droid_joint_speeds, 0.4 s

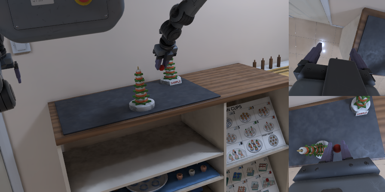R joints 43 100 -87 127 -12 -26 -86, 368 -444 190, 57 2 -82, 4 -100 0, 27. L joints 9 -5 4 111 -18 -104 13, 511 227 210, 29 0 -96, 0 -100 0, 94. Torso joints 682. Base. Camera -824 73 513, 89 -31 -34, -36 -93 -10

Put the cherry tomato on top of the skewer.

[0.15, -0.21, 0.36, 0.49, -0.77, -0.56, 0.70, 0.75, 0.00, 0.00, 0.00, 0.00, 0.00, 0.00, 0.00, 0.00, 0.000, 0.000, 0.000, 0.000]
